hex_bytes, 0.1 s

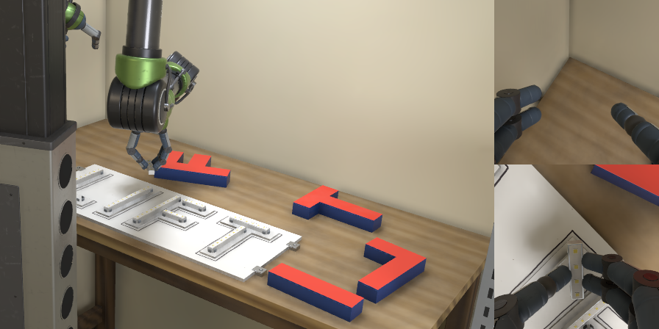R -180 710 1722, 4 100 8, 95 -6 30, 8, tips 0 -13 145, 12 13 146, -12 12 147. L -399 492 1972, 11 71 70, 99 0 -16, 66, tips 0 42 146, 12 -41 146, -12 -41 146. Base. Camera 796, 3 38 93, 100 -7 0

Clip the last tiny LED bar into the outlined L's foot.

8286D27F98138206E0FFF800800800800800800800800800800800800800800800789800800800800800800800800800800800800
